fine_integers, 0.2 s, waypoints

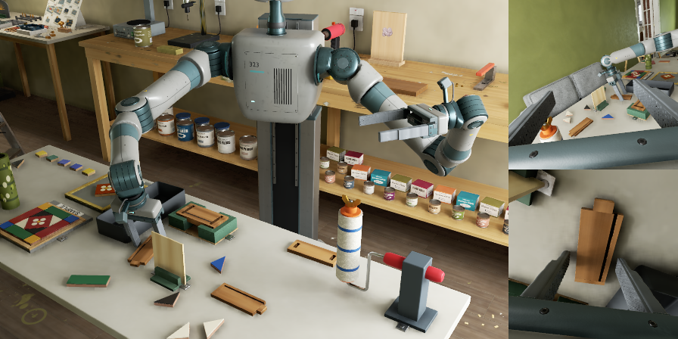R 725 -191 16, -28 1 -96, -3 -100 0, 75. L 578 390 359, 46 -89 -7, -89 -45 -8, 128. Base. Camera 1894 503 880, -86 -28 -44, -29 96 -3
72521,-19098,1576,-31080,546,4444,7524,57773,38961,35922,15914,-10619,15621,12800,0,0,0

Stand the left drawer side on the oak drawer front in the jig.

72511,-19130,1578,-31079,548,4447,3616,57768,38954,35933,15915,-10631,15628,12800,0,0,0
